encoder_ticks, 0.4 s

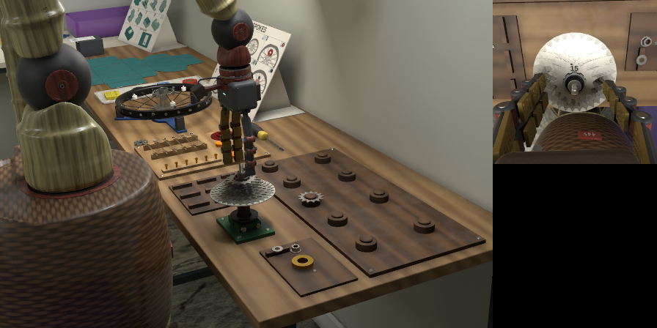R joints -8 -8 40 121 0 27 2, 381 50 961, 0 0 -100, 10 -99 0, 73. Torso joints 269. Camera -1 -1190 1487, 28 88 -38, 94 -32 -6
1957,1962,2502,3420,2047,2353,2073,73,269

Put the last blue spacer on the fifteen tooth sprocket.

1854,1981,2467,3375,2047,2418,2176,50,269
